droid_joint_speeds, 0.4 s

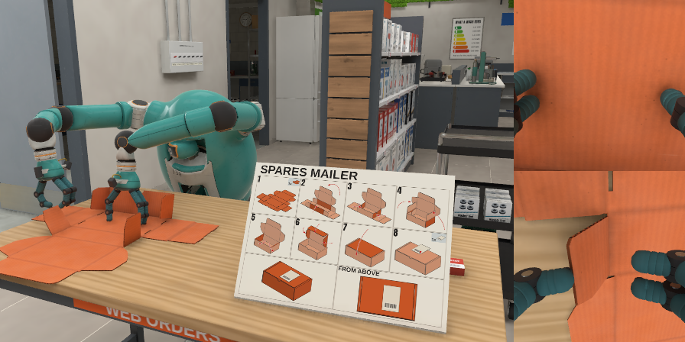R joints 110 54 -74 66 99 -84 -51, 645 -177 68, 3 15 -99, 5 99 15, 41, tips 0 -27 129, 12 30 130, -12 31 130. L joints 122 36 -93 88 -91 73 -14, 547 -9 20, 18 1 -98, -4 -100 -2, 100, tips 0 59 145, 12 -58 146, -12 -58 147. Torso joints 377. Base. Camera 1725 821 501, -92 -31 -24, -32 95 -1

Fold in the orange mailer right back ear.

[-0.15, 0.13, 0.04, 0.04, 0.00, 0.09, -0.13, 0.64, 0.000, -0.008, 0.001, 0.000, 0.000, 0.000, 0.000, 0.000, 0.000, 0.00, 0.00, 0.00, 0.00, 0.00, 0.00, 0.00, 0.33, 0.000, -0.004, 0.002, 0.000, 0.000, 0.000, 0.000, 0.004, 0.000, 0.000, 0.000, 0.000, 0.000]
